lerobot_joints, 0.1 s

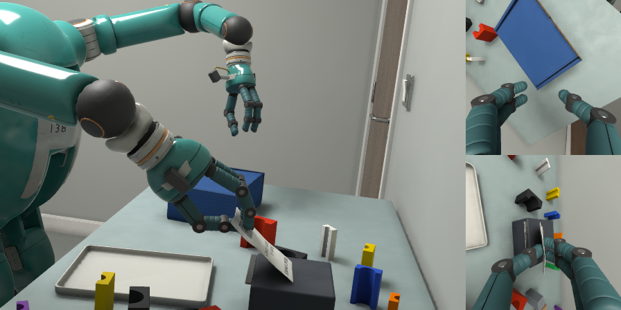R joints 74 74 -67 52 136 -45 -41, 686 -463 143, 69 39 -61, 64 9 77, 0, tips 0 -7 144, 12 6 146, -12 7 146. L joints 110 61 -90 96 106 -63 12, 538 114 175, 21 -26 -94, -68 65 -33, 49, tips 0 33 145, 12 -33 147, -12 -33 147. Torso joints 474. Base. Camera 851 -1198 393, -24 95 -21, 96 26 9
{"right_j1.pos": 74.0, "right_j2.pos": 73.8, "right_j3.pos": -66.9, "right_j4.pos": 51.7, "right_j5.pos": 135.9, "right_j6.pos": -45.1, "right_j7.pos": -41.2, "right_grip.pos": 0, "right_thumb_x.pos": 0.0, "right_thumb_y.pos": -6.7, "right_thumb_z.pos": 144.3, "right_index_x.pos": 11.5, "right_index_y.pos": 6.0, "right_index_z.pos": 146.3, "right_middle_x.pos": -11.5, "right_middle_y.pos": 7.0, "right_middle_z.pos": 146.2, "left_j1.pos": 109.7, "left_j2.pos": 61.1, "left_j3.pos": -89.8, "left_j4.pos": 95.7, "left_j5.pos": 106.0, "left_j6.pos": -62.6, "left_j7.pos": 11.6, "left_grip.pos": 39, "left_thumb_x.pos": 0.0, "left_thumb_y.pos": 32.8, "left_thumb_z.pos": 145.4, "left_index_x.pos": 11.5, "left_index_y.pos": -33.4, "left_index_z.pos": 146.5, "left_middle_x.pos": -11.5, "left_middle_y.pos": -33.3, "left_middle_z.pos": 146.8, "t1.pos": 474.0, "forward.pos": 0.0, "left.pos": 0.0, "turn_left.pos": 0.0}

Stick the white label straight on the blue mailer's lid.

{"right_j1.pos": 77.4, "right_j2.pos": 76.5, "right_j3.pos": -69.4, "right_j4.pos": 54.1, "right_j5.pos": 136.2, "right_j6.pos": -46.1, "right_j7.pos": -38.7, "right_grip.pos": 0, "right_thumb_x.pos": 0.0, "right_thumb_y.pos": -0.8, "right_thumb_z.pos": 141.6, "right_index_x.pos": 11.5, "right_index_y.pos": 0.4, "right_index_z.pos": 144.2, "right_middle_x.pos": -11.5, "right_middle_y.pos": 1.2, "right_middle_z.pos": 144.0, "left_j1.pos": 108.4, "left_j2.pos": 60.1, "left_j3.pos": -89.4, "left_j4.pos": 91.5, "left_j5.pos": 110.3, "left_j6.pos": -64.0, "left_j7.pos": -2.7, "left_grip.pos": 35, "left_thumb_x.pos": 0.0, "left_thumb_y.pos": 29.2, "left_thumb_z.pos": 144.9, "left_index_x.pos": 11.5, "left_index_y.pos": -31.2, "left_index_z.pos": 146.1, "left_middle_x.pos": -11.5, "left_middle_y.pos": -30.3, "left_middle_z.pos": 146.2, "t1.pos": 474.2, "forward.pos": -0.1, "left.pos": 0.1, "turn_left.pos": 0.0}
